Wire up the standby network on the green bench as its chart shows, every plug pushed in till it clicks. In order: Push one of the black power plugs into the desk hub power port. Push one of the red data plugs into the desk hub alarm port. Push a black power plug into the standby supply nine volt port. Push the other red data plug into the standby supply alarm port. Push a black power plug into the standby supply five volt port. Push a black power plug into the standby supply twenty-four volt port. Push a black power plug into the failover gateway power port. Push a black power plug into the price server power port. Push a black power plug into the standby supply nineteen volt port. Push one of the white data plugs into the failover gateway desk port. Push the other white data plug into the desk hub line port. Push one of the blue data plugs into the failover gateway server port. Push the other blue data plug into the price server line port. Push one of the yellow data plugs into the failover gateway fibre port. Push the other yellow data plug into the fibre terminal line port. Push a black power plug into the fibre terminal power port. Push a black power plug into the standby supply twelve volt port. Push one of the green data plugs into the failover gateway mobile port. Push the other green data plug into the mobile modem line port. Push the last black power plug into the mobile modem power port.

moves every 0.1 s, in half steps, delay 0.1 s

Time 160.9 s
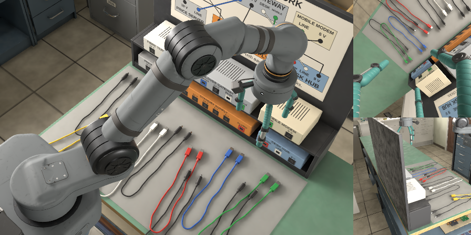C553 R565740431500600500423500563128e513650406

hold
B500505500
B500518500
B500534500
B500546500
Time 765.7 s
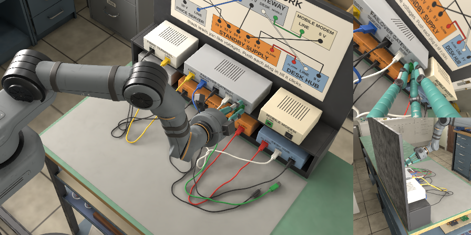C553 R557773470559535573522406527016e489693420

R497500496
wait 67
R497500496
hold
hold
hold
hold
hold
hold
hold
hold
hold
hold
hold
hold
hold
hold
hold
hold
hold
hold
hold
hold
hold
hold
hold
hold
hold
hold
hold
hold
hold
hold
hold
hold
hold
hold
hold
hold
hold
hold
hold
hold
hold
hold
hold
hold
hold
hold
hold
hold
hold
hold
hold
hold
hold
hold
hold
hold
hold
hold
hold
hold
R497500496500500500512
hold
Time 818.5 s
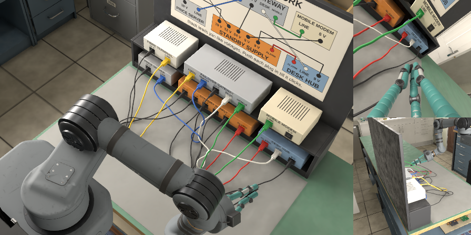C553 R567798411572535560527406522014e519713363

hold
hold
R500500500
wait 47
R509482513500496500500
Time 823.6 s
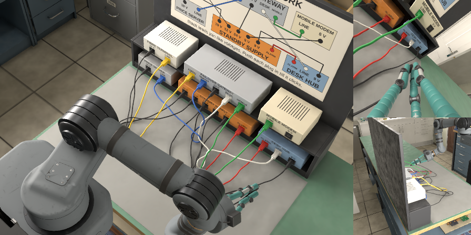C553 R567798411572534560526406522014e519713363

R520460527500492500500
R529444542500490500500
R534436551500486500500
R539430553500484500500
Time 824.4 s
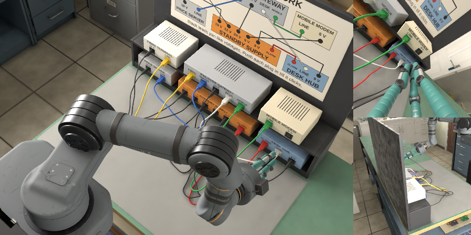C553 R581775430561535572522406527014e527690380

R528494535
R515502520
R506502507500500500500
hold
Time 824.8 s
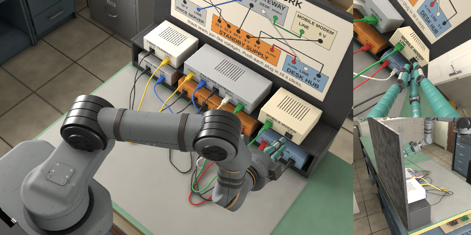C553 R586773436560534573522406527014e528690385

R501500498
hold
hold
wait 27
R507498508
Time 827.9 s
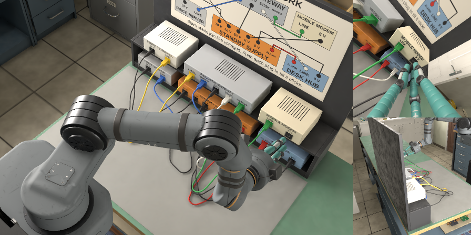C553 R586773436560534573522406527014e528690385

R513498515497502501500
R512500517
R509500513
R508500510
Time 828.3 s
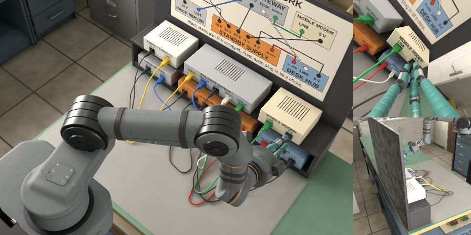C553 R588773439560535572522406528014e529689388

R507500508
R507500508
R510500511
R513500515
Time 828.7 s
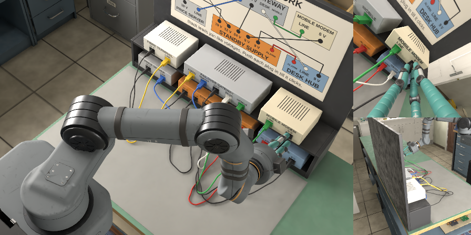C553 R590773440560536572522407528014e529689389

R516500518
R518500519
R519500522
R515500516
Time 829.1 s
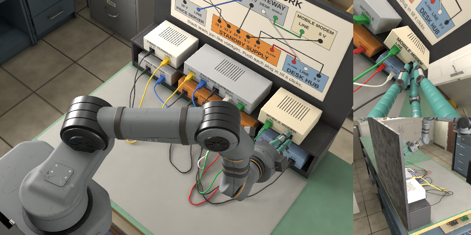C553 R591773442560536572523407528014e530689391

hold
hold
hold
R508498510
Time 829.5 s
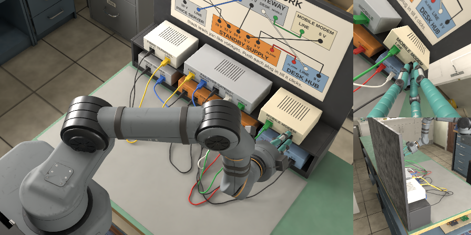C553 R591773442560537571523407529014e530689391

R503498503
R500498500
R497498497503500499500
hold
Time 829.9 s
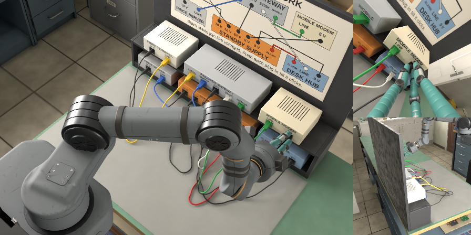C553 R591773442560536572523407528014e529689390

R497498497
hold
hold
hold
R498498499
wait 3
R500500500
hold
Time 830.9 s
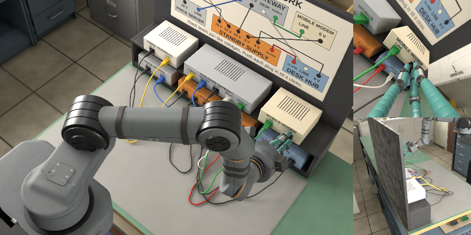C553 R591773442560536572523407527014e529690390

hold
hold
R500500500500500500514
hold
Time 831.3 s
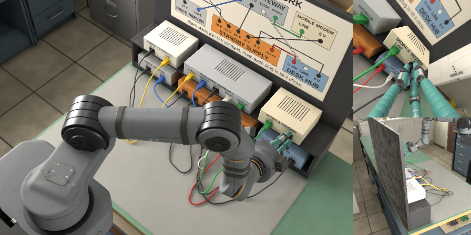C553 R591773442560535572523407527016e529690390

hold
hold
R498500499
R486492483
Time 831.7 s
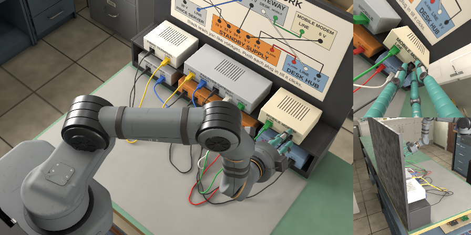C553 R591773442560536572523407527028e529690390

R469480462500500500512
R454472441
R442468431
R438468425
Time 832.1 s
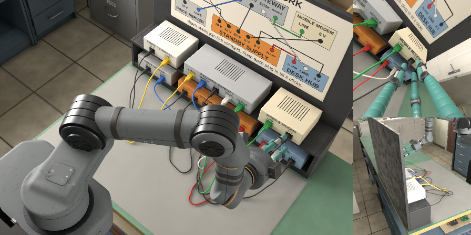C553 R583769432560536571523407527035e527685384

R438470425
R440472426
R441474427
R449478439
